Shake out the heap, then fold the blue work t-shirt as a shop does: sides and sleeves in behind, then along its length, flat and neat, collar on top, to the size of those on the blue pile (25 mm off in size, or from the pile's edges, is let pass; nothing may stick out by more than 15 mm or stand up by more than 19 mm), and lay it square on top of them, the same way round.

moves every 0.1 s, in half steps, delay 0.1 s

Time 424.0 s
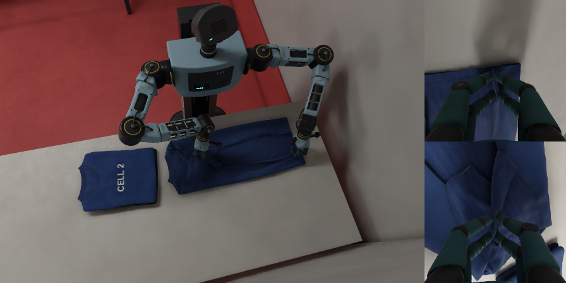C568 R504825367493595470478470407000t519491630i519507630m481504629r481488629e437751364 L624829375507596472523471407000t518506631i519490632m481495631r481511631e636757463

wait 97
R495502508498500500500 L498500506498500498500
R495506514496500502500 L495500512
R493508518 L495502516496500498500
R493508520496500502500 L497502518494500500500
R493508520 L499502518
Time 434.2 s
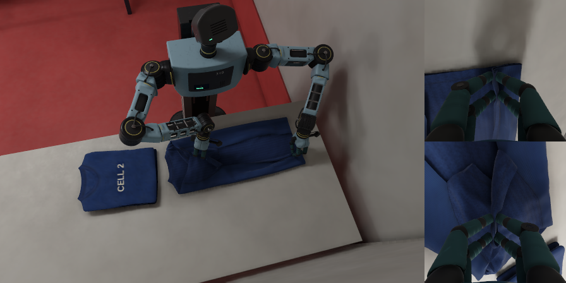C568 R504826368493595469479468408000t519491630i519507630m481504629r481488629e438751364 L624830376507595471522470407000t518506631i519490632m481495631r481511631e636757464

R493508522496500500500 L497500518494500500500
R493508522 L497500518
R493508520496500500500e512500499 L497502516496500498500
R495506516 L497500512
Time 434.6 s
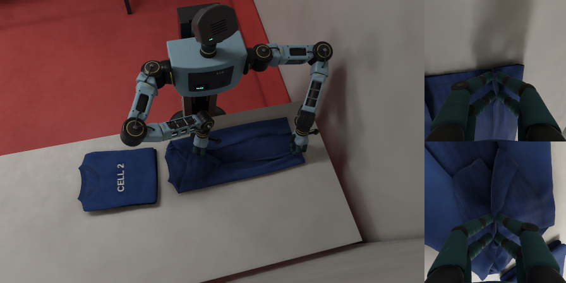C568 R503827371492594467479466408000t519491630i519507630m481504629r481488629e439752363 L624830379508594468522467408000t518506631i519490632m481495631r481511631e635757468

L497500508
hold
hold
hold
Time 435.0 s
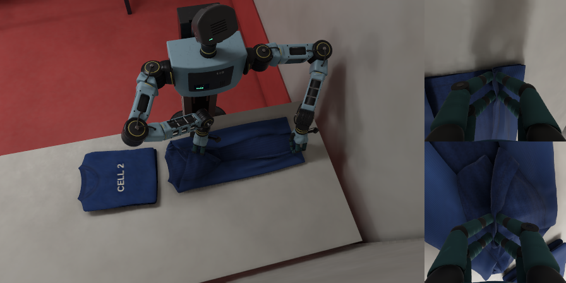C568 R502828373492594466479466409000t519491630i519507630m481504629r481488629e440752363 L624830380508594467522466409000t518506631i519490632m481495631r481511631e635757470

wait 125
Rr500530481 Lm500534474
Rt500515492i500476484m500479486r500523487 Lt500482489i500529482m500526482r500473484
Rt500501498i500496496m500498497r500506497 Lt500499497i500508494m500504495r500492495
Rt500489501i500512500m500515501r500492501 Lt500513500i500490499m500486500r500508500
Rt500486502i500516501m500518502r500489502 Lt500515500i500487500m500483500r500512500
Rt500487502i500516502m500519502r500488502 Lt500515500i500485500m500482500r500514501
Rt500495501i500508501m500509501r500494501 Lt500506500i500492500m500491500r500507500
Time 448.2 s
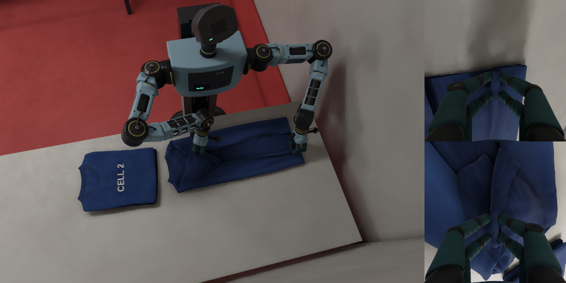C568 R502828373492594466479466409016t519483630i519515630m481515630r481484630e440752363 L624830380508594467522466409016t518517631i519485631m481486631r481516630e635757470

Rm500502500 Li500498500m500498500r500502500
Rt500501500m500499500 Lt500499500
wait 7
R498498506508500499500 L498498506506500502500
R499498510514500497500 L497498510514500503500
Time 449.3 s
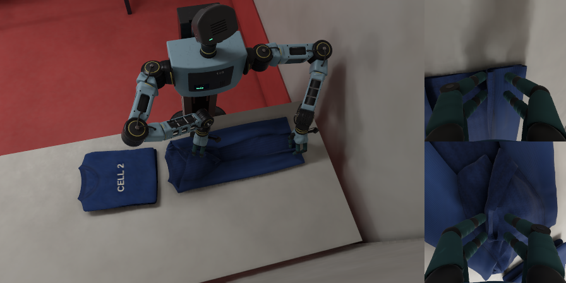C568 R502828373492594466479466409029t519478631i519522631m481522631r481478631e440752363 L624830380508594467522466409028t518523631i519478631m481478631r481522631e635757470

R501498514520502495500 L495498514520500505500
R501498516524502494500 L495498514524500506500
R501496518526500494500 L495498516524500506500
R501496518524500494500 L495498516524500506500
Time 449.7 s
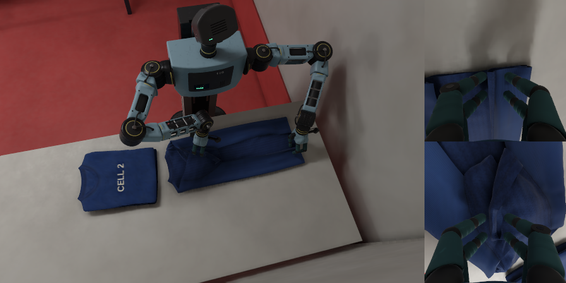C568 R503828375494597475477474406029t519478631i519522631m481522631r481478631e437752364 L623830382506597475523475406028t518523631i519478631m481478631r481522631e635757468

R501496518520498495500 L493496518522500505500
R501496518518498495500 L493496518518500503500
R503494520514496497500 L493496520514500503500
R501494520514496497500 L495496520514500503500
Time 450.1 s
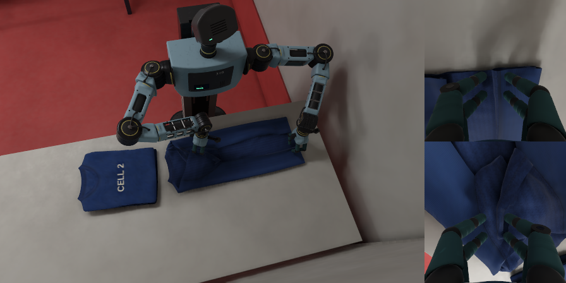C568 R503827378497599487478487403029t519478631i519522631m481522631r481478631e434753365 L623830384503599487523487404028t518523631i519478631m481478631r481522631e636757464

R503488520512496497500 L495492520512500503500
R503482518512494497500 L493486520512500503500
R507470518510488497500 L493474520510500503500
R509458517510480499500 L493464522510500503500
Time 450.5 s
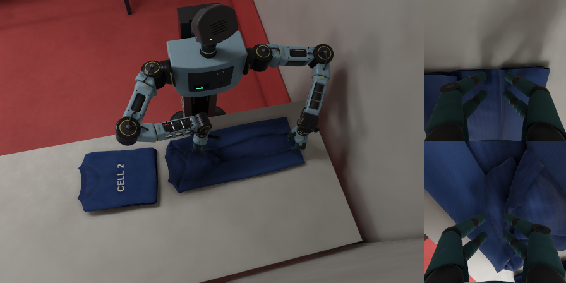C568 R504826381498600494480494402029t519478631i519522631m481522631r481478631e433753365 L622829387501600493524493403028t518523631i519478631m481478631r481522631e636757464

R513444511508474499500 L493450520508500501500
R518432503506470498500 L493440518508500501500
R525420492504468494500e506460502 L491428515
R529410480505468490500 L489420515
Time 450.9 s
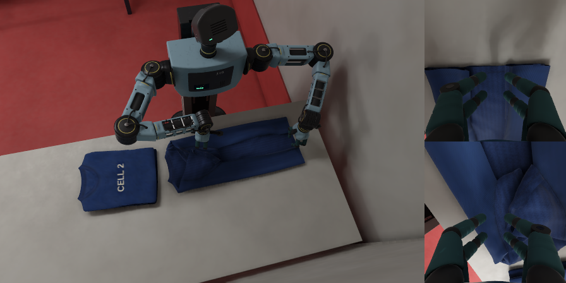C568 R506818383500600499492499400029t519478631i519522631m481522631r481478631e433751365 L621823390501600498524498403028t518523631i519478631m481478631r481522631e636756466

R534402468503468486500 L487412513
R537398460503468484500 L485408511
R539396454501468482500 L483406509
R539400454501470484500 L483410509
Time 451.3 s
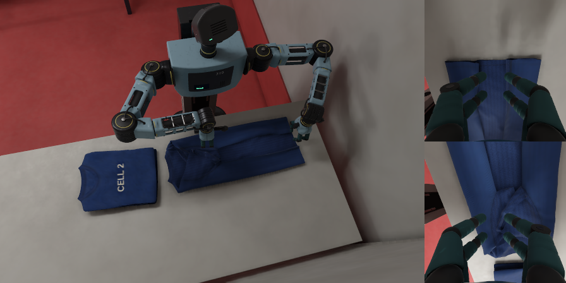C568 R512804379506600501509501400029t519478631i519522631m481522631r481478631e433745366 L620810392500600499524499403028t518522631i519478631m481478631r481522631e635755468

R528426466501478488500 L488434507
L492460503
hold
hold
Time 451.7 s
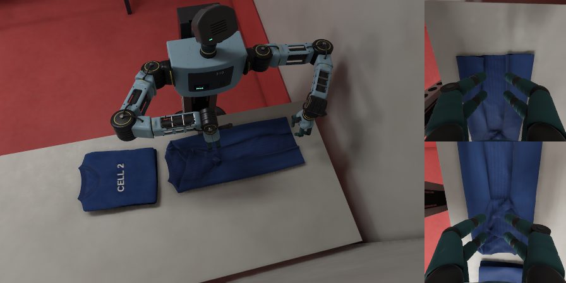C568 R517791373512599503523500403029t519478631i519522631m481522631r481478631e434742366 L618798393500600499524499403028t518523631i519478631m481478631r481522631e635754467

hold
hold
R495522486500514502500t500505500i500495500m500496500r500504500 L503516486t500496500i500504500m500504500r500496500
R490542471500528506500 L508532472
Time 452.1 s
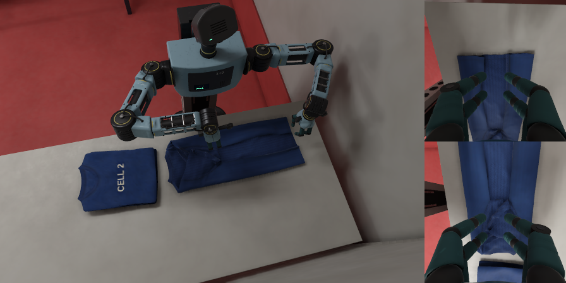C568 R517790372513599503523500403028t519478631i519522631m481522631r481478631e434742366 L618798393500600500524500403028t518522631i519478631m481478631r481522631e635754467

R489560457499540510500t500505500m500496500r500504500 L511546459t500496500i500504500m500504500r500496500
R487568451499546512500t500505500i500495500m500496500r500504500 L513552455t500496500i500504500m500504500r500496500
R487570451499548512500t500505500m500496500r500504500e508514495 L513554453t500496500i500504500m500504500r500496500
R487570453499548512500t500505500i500496500m500496500r500504500 L513554453t500496500i500504500m500504500r500496500
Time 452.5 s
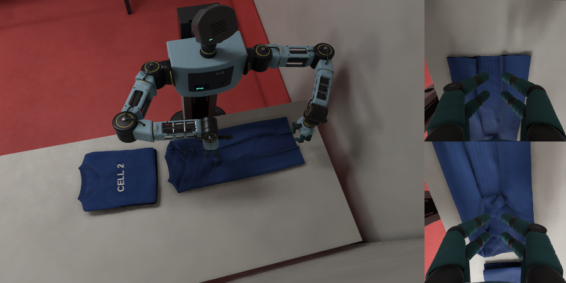C568 R516800366508600502502501400016t519485631i519516631m481517631r481483631e435744365 L620805387500600500524500403017t518517631i519483631m481483631r481517631e636754462

R485568453499548512500t500505500i500495500m500496500r500504500e508510497 L513554455t500496500i500504500m500504500r500496500e501500458
R485568455499546512500t500505500m500496500r500504500e516522493 L513554457t500496500i500504500m500504500r500496500
R485566459499542508500t500505500i500495500m500496500r500504500 L513556459t500496500i500504500m500504500r500496500
R486564465500536504500t500505500i500495500m500496500r500504500 L510556465t500496500i500504500m500504500r500496500
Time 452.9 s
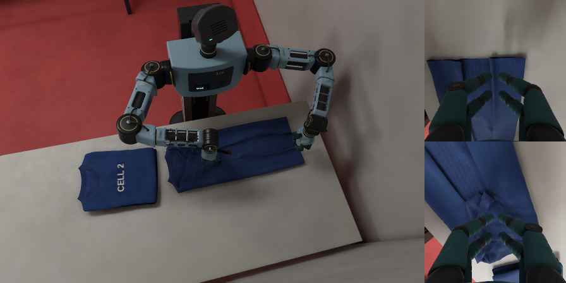C568 R514811358501600501477501403004t519491631i519512631m481513631r481488631e437747364 L622814379500600500524500403008t518512631i519488631m481488631r481513631e636755455

R486562471498534502500t500504500i500495500m500496500r500504500 L508556470t500496500i500504500m500504500r500496500
R487558477498532500500i500495500m500496500r500504500 L508554476t500496500i500504500m500504500r500496500
R491552485m500496501r500504501 L505550484t500496500i500504500m500504500r500496500
R493544492m500496500r500504500 L503546490t500496500i500504500m500504500r500496500
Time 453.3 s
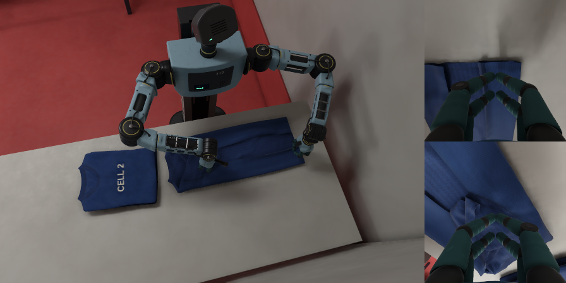C568 R512820353500600500459500409000t519494632i519508632m481508631r481492631e437751364 L624823374500600500524500403000t518507631i519492631m481492631r481508631e636755450

R496538500t500503498i500496498m500498499r500502499 L500540498t500498499i500503499m500503499r500497499
R498532502t500505498i500493497m500496498r500505498 L498536504t500496498i500507497m500506497r500494497
R498522504t500505498m500496498 Lm500506498r500495498
Rr500504498 L496512504i500506498m500505498
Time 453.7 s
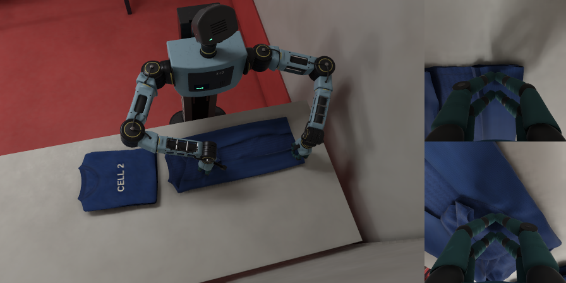C568 R512827353500600500456500410000t519495631i519507632m481507631r481494631e437755364 L624830374500600500524500403000t518506631i519493631m481494631r481507631e635757448

R498504502m500496498r500504498
Rt500505498
Rt500514493i500481490m500483491r500516491
Rt500522487i500469479m500472481r500528481
R500500504500502500500t500525484i500464473m500467476r500533476 Li500505498
R503500510 L497498508t500497499
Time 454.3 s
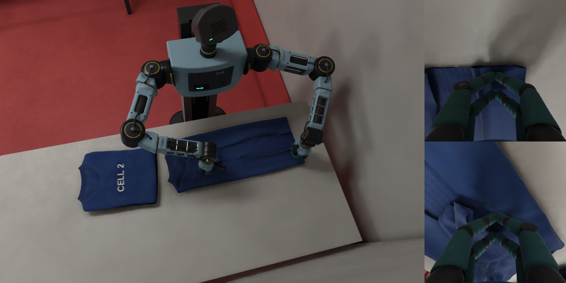C568 R512828353500600500456500410000t519497631i519507631m481505630r481495630e438755364 L624831374500600500524500403000t518506631i519493631m481494631r481507631e635757448

R507500518 L497498512
R510500525 L495500518
R512500527 L495500520
R512500529 L495500520i500504498m500504498
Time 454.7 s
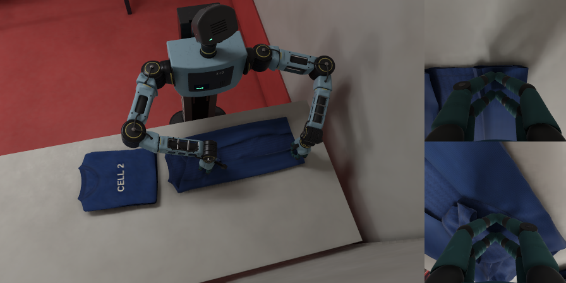C568 R513828355500600500455500411000t519497631i519507631m481505630r481495630e439756363 L624831375500600500524500403000t518506631i519493631m481494631r481507631e635757449

R512502529e516494495 L495500520t500497499r500496498
R512502529e516496497 L495500520
R512502529 L493500520t500498499
R514500529 L493498520
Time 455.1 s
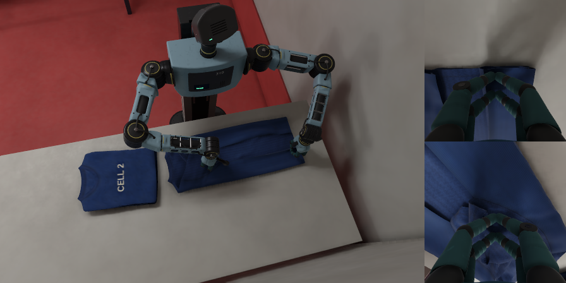C568 R515828359500600500455500411000t519497631i519507631m481505630r481495630e441755363 L623831378500600500524499403000t518506631i519493631m481494631r481507631e636758452

R514500531 L493498520t500489494i500517490m500517491r500483491
R514500531 L495498522t500480488i500529480m500528481r500471481
R512500531 L495500522t500477485i500534475m500533475r500467476
R512500531 L493500522t500477486r500467476
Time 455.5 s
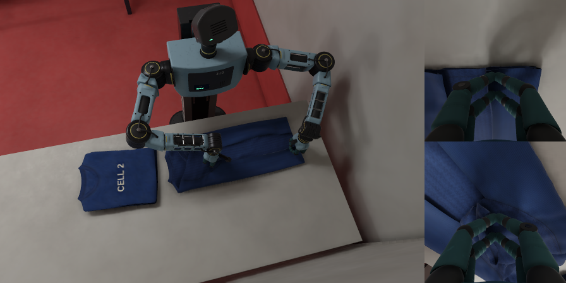C568 R518828363500600500455500411000t519497631i519507631m481505630r481495630e443755363 L623831381500600500524499403000t518505630i519495630m481495630r481505630e636758455

R512500531 L493498522
R514498531 L493498522
R514498533 L493498522
R514498533 L493498522
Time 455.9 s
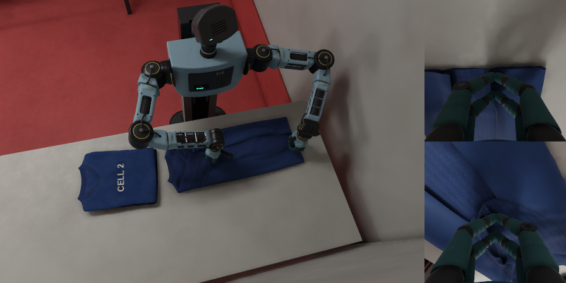C568 R520828368500600500455500411000t519497631i519507631m481505630r481495630e446756362 L622831384500600500524499403000t518504630i519495630m481495630r481505630e636758458

R514500533 L493498522
R514500531 L493498522
R514498531 L493498522
R512496531 L493496522
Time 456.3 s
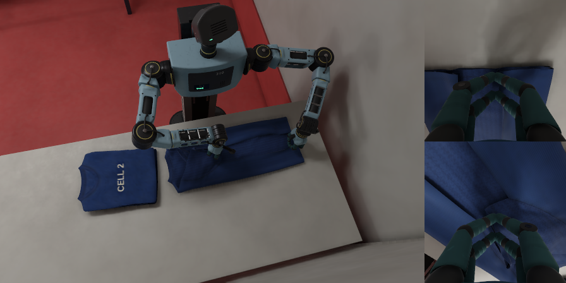C568 R523828373500600500455500410000t519497631i519507631m481505630r481495630e449756362 L621831388500600499524499403000t518504630i519495630m481495630r481505630e636757461

R512490533 L492490524
R512480533 L494480524
R510470531 L492468524
R508458525e512476501 L492454526e499494516
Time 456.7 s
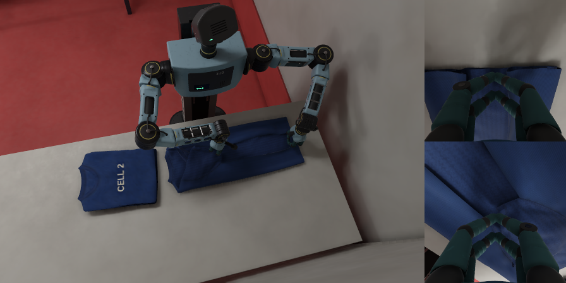C568 R525827378500600500455500410000t519497631i519507631m481505630r481495630e452756362 L620830391500600499524499403000t518504630i519495630m481495630r481505630e636757464

R505446516t500522485 L490444527500502500500
R502434506500510500500 L490432527500512500500t501479486i500533476m500532476r500469476
R498424494500518500500t500520487i500468477m500472480r500528480 L488424529500526502500t501484490i500526483m500525483r500475483
R493416482500526500500t500513492i500476485m500480487r500520487 L486416529502536502500t500490494i500517490m500516490r500484490
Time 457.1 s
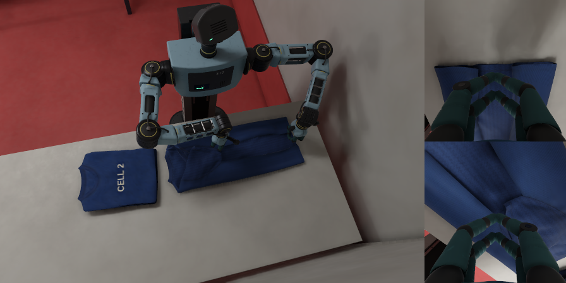C568 R526820381500600500455500411000t519497630i519507631m481505630r481495630e453752362 L619822395501600499522499403000t518504630i519495630m481495630r481505630e635756469

R492410473500530500500t500507496i500485492m500489494r500511494 L484410529502540500500t500497498i500507496m500507496r500494496
R490408471500532500500t500500499i500495498m500499499r500501499 L482406529502542500500t500501500i500501499m500500499r500500499
R490410471500532502500t500500499i500497498m500501499r500500499 L484410529502540500500i500501499r500500499
R491434479r500500499 L488434523502530500500i500501499
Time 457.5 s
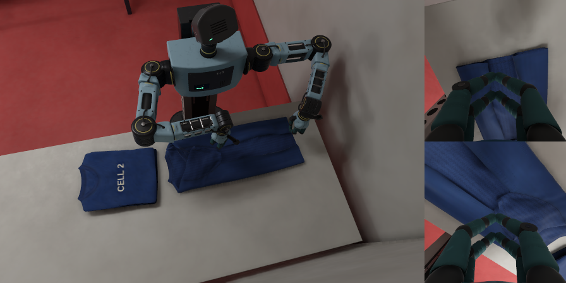C568 R526806377501600500442500419000t519495631i519507631m481506630r481494630e450746363 L617809399500600499503499400000t519506630i519494630m481494630r481507630e634755474

Ri500497498m500499499 L493462516
R498484496500506500500 Li500502499
Lt500501501i500499501m500499501r500502501
Rt500501499r500502499 L496496500500502500500
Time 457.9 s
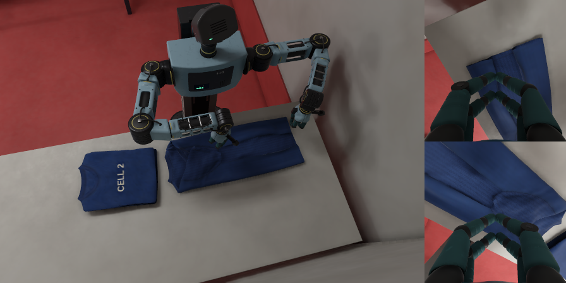C568 R525798375500600500434500425000t519494630i519507631m481508630r481493630e449743363 L616800402500600500490500401000t519507630i519493630m481493630r481507630e634754476

R498498502500500500500 Li500500501r500501501
R498500502500498500500 L498498502500498500500t500509501i500491501m500490501r500509501
R508498497500484500500t500495501i500504500m500504501r500496501 L498498504500488500500t500521500i500479500m500479500r500520500
R518498493500470500500t500483502i500516501m500514502r500485502e518498499 L497498508500478500500t500520500i500480500m500480500r500519500
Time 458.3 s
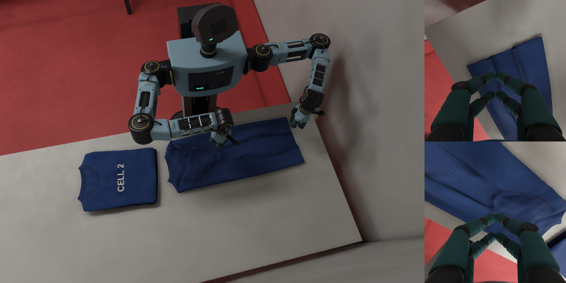C568 R525798374500600500434500425000t519494630i519507630m481508630r481493630e449743363 L616800402500600500489500401003t519510631i519491631m481491631r481510631e634754476

R527498490500460500500t500478501i500523501m500521502r500478502e528498500 L495498510500468500500
R531498490500454500500t500482500m500518501 L495498512500464500500
R533498490500452500500r500489500 L495498512500462500500t500501500i500498500m500498500r500502500
R533496488500450498500m500504499 L495498512500462500500
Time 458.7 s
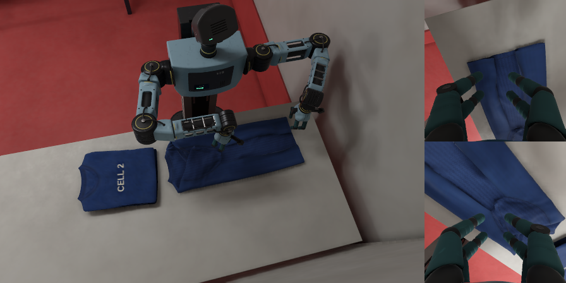C568 R529797373500600500448500414037t519473631i519526632m481525632r481475632e453743363 L616800403500600500504500400041t519529631i519471631m481472631r481528631e633754477

R533496488500450498500t500500499i500501500 L495500512500462500500t500499500
R533496488500452498500t500501500 L493500512500462500500i500501500m500501500r500499500
R533498490498452498500i500499500 L493498512500462500500e500506506
R533498490498452498500r500501499 L495498512500462500500e500506506
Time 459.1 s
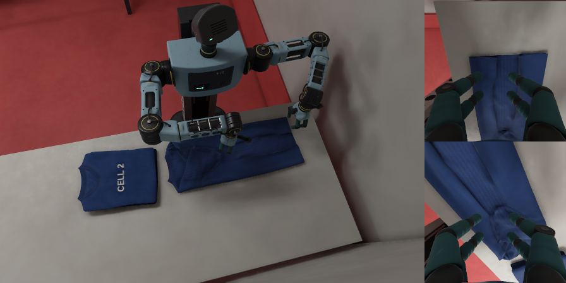C568 R534797371500600501473500404043t519470631i519530632m481529631r481471631e458744363 L615800405500600500524500403041t519529631i519471631m481471631r481529631e633754479

R533498490498452500500t500501500 L495498512500462500500e498506506
R533496488500452500500i500499500r500501500 L495498512500462500500e497502508
R533496488500450500500t500501500m500499500 L495498512500462500500e497502508
R533496488500450498500 L495498512500462500500e497500508
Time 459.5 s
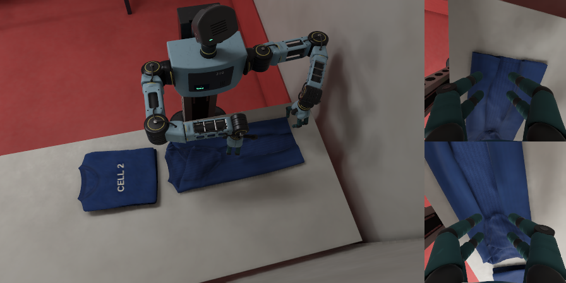C568 R540797369499600500499500400042t519471631i519529632m481529631r481472631e464745364 L615800406500600500544500410040t519529631i519472631m481472631r481528631e632755480

R533496490500450498500 L495498512500462500500e497500508
R533496490500452498500 L495498512500464500500e495500508
R533498490498452498500 L495498512500464500500e496502506
R533498488498452500500 L495498512500462500500e496502506
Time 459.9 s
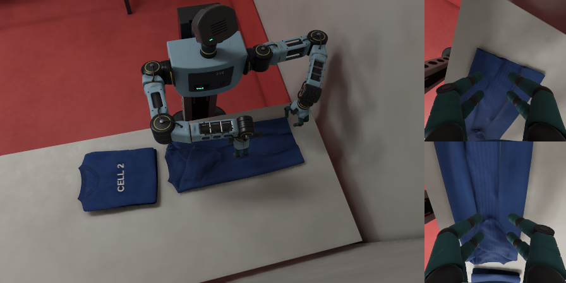C568 R546796367500600501527501404041t519472631i519529632m481528631r481472631e469745365 L614800408500600500562500421040t519529631i519472631m481472631r481528631e632755482

R533498488498452500500 L495498512500462500500e496502506
R533496488500452500500 L495498512500462500500e496502506
R533496490500452498500 L495498512500462500500
R533496488500452498500 L493498512500462500500
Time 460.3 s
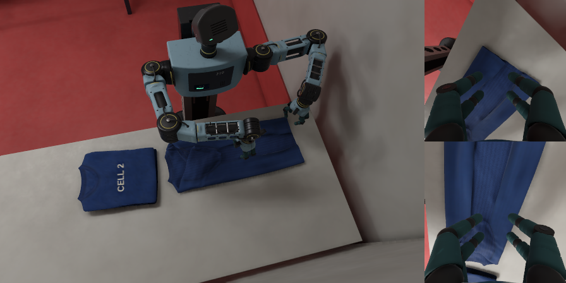C568 R551796365499600500551501414041t519472631i519529632m481528631r481472631e475745366 L614800409500600500577500436040t519529631i519472631m481472631r481528631e631756483

R533498488498452498500 L493498512500462500500
R533498490498450498500 L493498512500462500500
R533496490498450498500 L495498512500462502500
R533496488500452500500 L495498512500462502500
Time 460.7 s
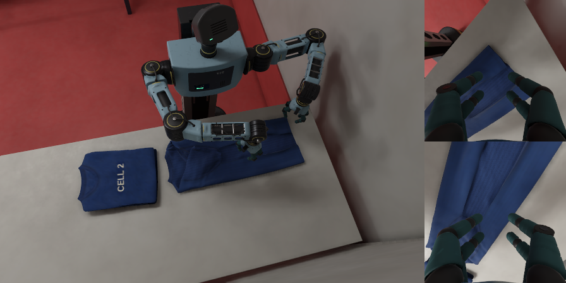C568 R557796363500600501572501430041t519472631i519529632m481528631r481472631e480746369 L613800411500600500588500453040t519529631i519472631m481472631r481528631e631756485

R533496488500452500500 L495498512500462500500
R533496488500452500500 L495500510502462500500
R533496490498450498500 L495500510502462500500
R531498490498454498500 L495498510500464500500
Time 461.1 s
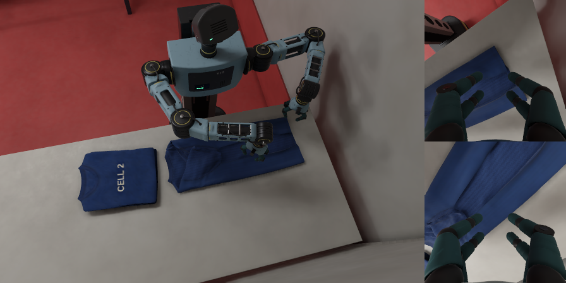C568 R562795361499600501588501452041t519472631i519529632m481528631r481472631e487747372 L613800413500600500596500473040t519529631i519472631m481472631r481528631e630756486

R520498493498466498500 L495498510500474500500
R510498497
hold
hold
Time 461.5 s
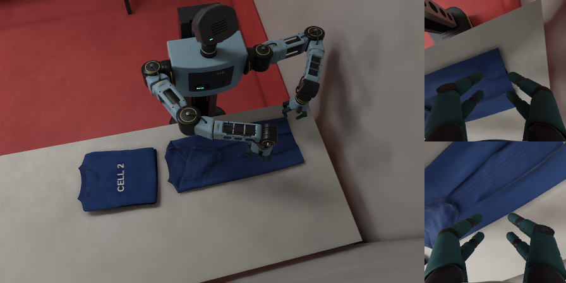C568 R567795359500600501596500471041t519472631i519529632m481528631r481472631e492747375 L613800414500600500599500488040t519529631i519472631m481472631r481528631e629755488

hold
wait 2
R496498502 L498498500
R494498500 L496498498 B500500502
R490498497500502500500 L494498496500502500500 B500501504
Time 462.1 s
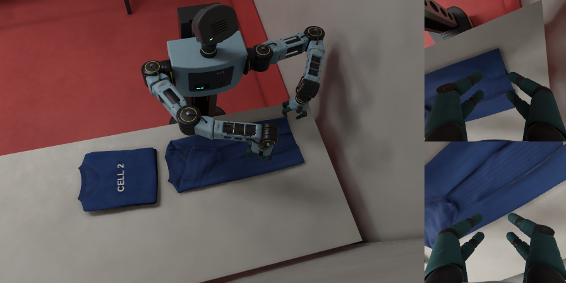C568 R567795359500600500596500472041t519472631i519529632m481528631r481472631e492747375 L613800414500600500599501489040t519529631i519472631m481472631r481528631e629755488

R486500497e490492495 L490498493 B500501505
R484500497500504500500e486492493 L491498491500504500500 B500501505
R480500495 L487498487 B501501507
R476498492500504500500 L485498485500504500500 B501502508
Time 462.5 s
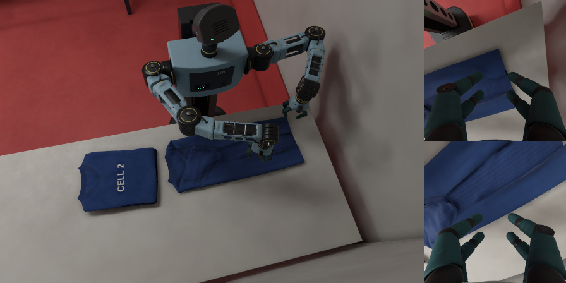C568 R567795359500600500596500472041t519472631i519529632m481528631r481472631e492746374 L613800414499600500599501489040t519529631i519472631m481472631r481528631e630755488

R475498490500504500500 L483500483500506500500 B501502509
R473498490500506500500 L483500481498506500500 B500503511
R469498490500506500500 L481498479498506500500 B500503512
R465498488500506500500 L479498477498506500500 B501503513
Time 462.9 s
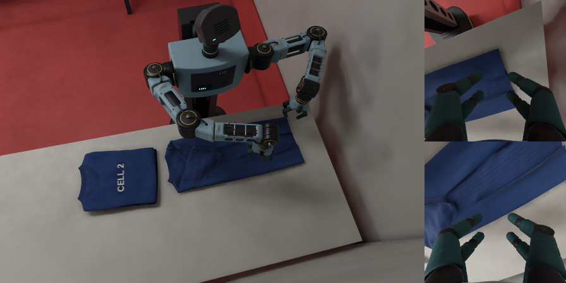C568 R568795359500600500596500473041t519472631i519529632m481528631r481472631e492746371 L613800414499600500599501489040t519529631i519472631m481472631r481528631e632755488

R461500485500508500500 L476498474500508500500 B501503514
R459500483500508500500 L474500470500508500500 B501503515
R457500483500510500500 L474498470500508500500 B501503516
R455498483502510500500 L472498468500510500500 B501503517
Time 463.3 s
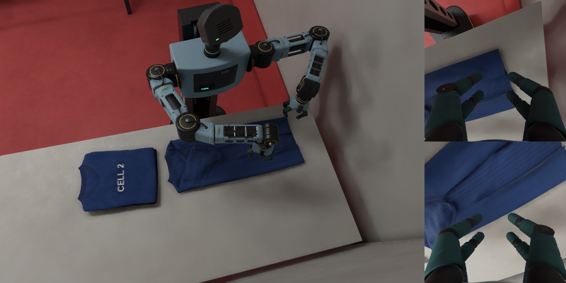C568 R568795359500600500596500473041t519472631i519529632m481528631r481472631e491746367 L613800414499600500599501489040t519529631i519472631m481472631r481528631e634754487

R451498481502510500500 L470498466500510500500 B500504518
R449498481502510500500 L468498464500510500500 B500504519
R447498481500510502500 L468498462498510500500 B501504520
R445498478500512502500 L467498460498512500500 B501504521
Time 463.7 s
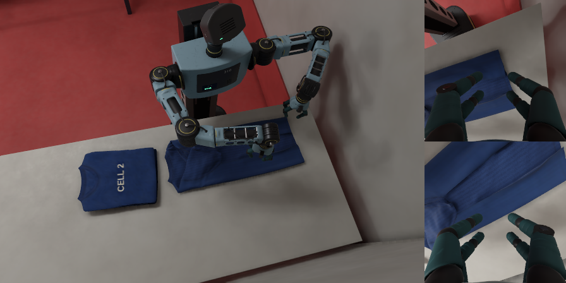C568 R568795360501600500596500473041t519472631i519529632m481528631r481472631e491746363 L613800415499600501599501490040t519529631i519472631m481472631r481528631e637754487

R443500476500512502500 L465500458500512500500 B501505521
R441500476500512500500e447494481 L463500458500512500500 B501505522
R439498478500512500500e445496480 L463498458500512500500e512490437 B501505522
R437498476500512500500e443496480 L463498456498512500500 B501505523
